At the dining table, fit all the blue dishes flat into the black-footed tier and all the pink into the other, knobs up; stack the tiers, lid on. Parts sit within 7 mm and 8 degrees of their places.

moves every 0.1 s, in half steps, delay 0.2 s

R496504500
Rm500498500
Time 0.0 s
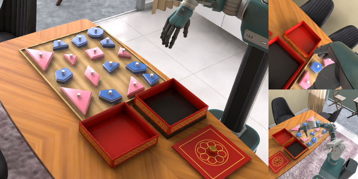C540 R563710583499600500436500423096t515488623i521606624m504606625r487607622l472604602e549698671

Ri498500500m500481499r500489501l500498501
Ri496500500m500456485r500458494l502476507
Ri495500500m502445462r502437467l506446496
Rm502458456r503449447l507439468
Ri498500500m502482469r502476456l505461455
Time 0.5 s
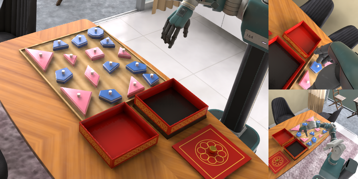C540 R563710583499600500436500423086t515488623i518605624m504573618r487578620l473590608e549699672

Rr501496479l501489465
Rm500499494l500501483
Rm500500495r500500498
Rr500501496l501500497 B501498501
B504491503
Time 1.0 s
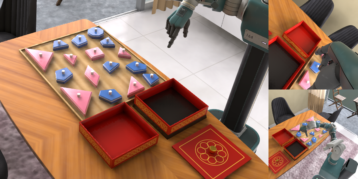C540 R563710583499600500436500423072t515488623i516605624m506543577r490539570l478539562e549699672

Rr500500498 B509482506
Rr500500499 B515473508
B519465510
B522458513
B523454517
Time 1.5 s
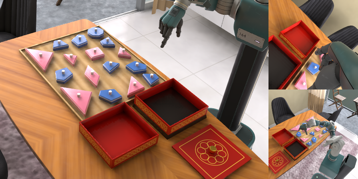C540 R551710583500600500438500422072t515488623i516605624m506544574r490540566l479539560e537698671

B524452518
B524450518
B525450518
B524451517
B523455516
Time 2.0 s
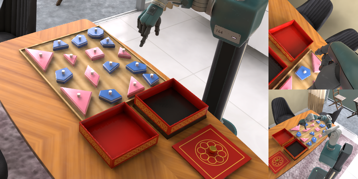C540 R531710581500600500443500418072t515488623i516605624m506544574r490540566l479539560e514698668

B520459514
B517466512
B513473509
B509482506
B505491503
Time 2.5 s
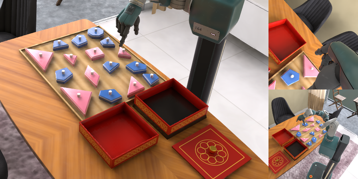C540 R511710579500600500447500415072t515488623i516605624m506544574r490540566l479539560e488698664

hold
hold
hold
hold
hold
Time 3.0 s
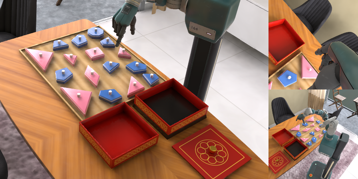C540 R509710579499600500448500415072t515488623i516605624m506544574r490540566l479539560e482698663

R500510500500498500500t500506501i500495501
R499516498t500511501i500489501
R496524498500498500500t500511501i500489501
R494528499500496500500t500512500i500488500
R492538498500494500500t500513500i500487500
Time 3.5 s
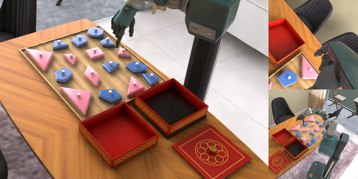C540 R508712578500600500448500414059t515496624i516597625m506544574r490540566l479539560e482698664

R491546497500494500500t500513500i500487500
R487552494498494501500t500513500i500487500
R487556494498494501500t500512500i500488500
R485560495500492500500t500510500i500488500
R485560495500492500500t500509500i500496500
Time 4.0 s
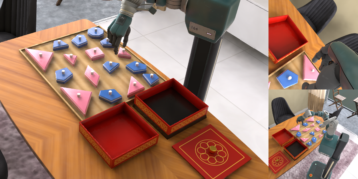C540 R504723577500600500453500412031t515514624i516578625m506544574r490540566l479539560e482703669

R485562495500492500500t500507500i500496500
R488564496500494500500t500503500i499497500
R488564496498494501500t500499500i499500500
R488562496498494501500t501509498i501491498m500500499r500500499l500500499e502508518
R488562496500494500500t500502500i500498500m501500500r500500499
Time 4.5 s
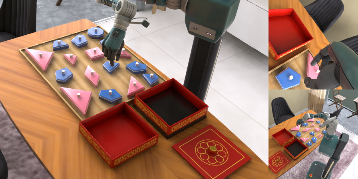C540 R500739576500600500459500409016t515525624i515569625m506544574r490540566l479539560e482709674

R490562495500496500500t500508498i501492498m500500499
R493562497500496500500t499497501i499503501m500500501r500500501
R493558497498496501500i499502501r500500501l500500501
R493556497498496501500
R494552499500496500500
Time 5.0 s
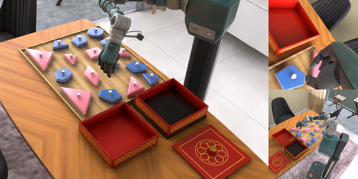C540 R496757574500600500464500407011t515528624i515566625m506544574r490540566l479539559e483714677

R497542499
R497532499500498500500
R499526498
R500522500
hold
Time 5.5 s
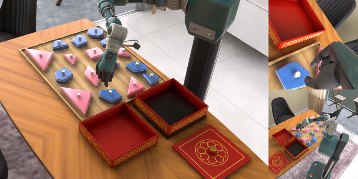C540 R495766574501600500466500406013t515527625i515567626m506544574r490540567l479539560e483717678

R503504501
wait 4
R504502500
hold
hold
hold
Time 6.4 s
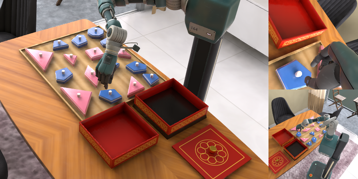C540 R495768574501600500466500406013t515527625i515567626m506544574r490540567l479539560e484718677

R507508500
R513518501499498503500
R514530500
R513536501t500501500i500498500
R507536500
R506532501t500504500i500496500
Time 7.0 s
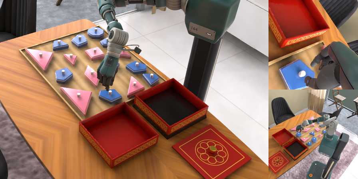C540 R497772574500600500467500406013t515527625i515567626m506543574r490540567l479539560e484719677

R503522501t500505499i500495499m500500499r500500499l500500499
R503516501t501509498i501491498m500500497r500500497l500500497
Rt500501500i500498500m499500500r500500499l501500500
Rt501503499i501496499m500500499l501500500
Rt501506498i501494498m500500497r500501498l500501498
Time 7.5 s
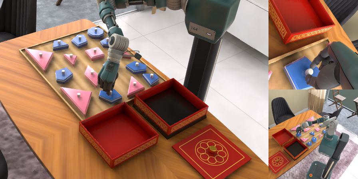C540 R497779574500600500467500406004t515533624i516559625m506544573r490540565l478539558e484722677

Rr500500497l500500497
R503502501i501494498m500500497r500500497l501500497
Rm500500497r500500497l501501498
Rm500500497r500500497l501501498
Rt500506499m500500497l500500498
